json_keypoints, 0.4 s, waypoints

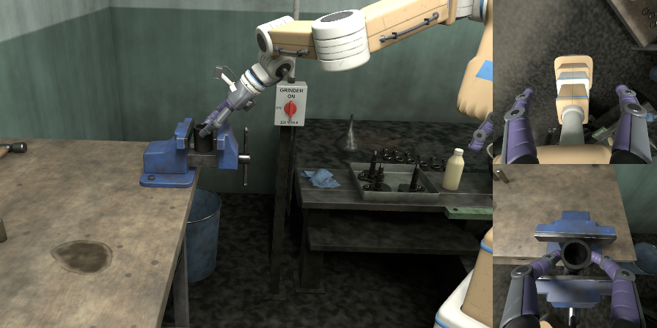R 334 -687 1025, 49 -49 -72, -71 -70 0, 40, tips 0 -27 146, 0 30 146. L 284 -26 1159, 0 0 -100, 0 -100 0, 126, tips 0 75 146, 0 -74 147. Camera 957 83 1400, -64 -64 -43, -72 70 3
{"right": {"points": [275.9, -627.7, 1111.6, 355.7, -665.7, 1024.9, 312.8, -708.1, 1025.0], "thumb": [0.0, -27.4, 145.6], "index": [0.0, 29.6, 146.3]}, "left": {"points": [283.7, -25.8, 1279.3, 283.6, -98.6, 1159.1, 283.5, 47.5, 1159.4], "thumb": [0.0, 74.6, 146.0], "index": [0.0, -74.0, 146.6]}}

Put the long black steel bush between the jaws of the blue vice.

{"right": {"points": [275.6, -627.3, 1105.8, 350.2, -670.6, 1019.3, 317.5, -702.8, 1019.4], "thumb": [0.0, -3.4, 136.6], "index": [0.0, -7.4, 132.3]}, "left": {"points": [283.5, -25.7, 1279.3, 283.4, -98.6, 1159.2, 283.4, 47.5, 1159.3]}}
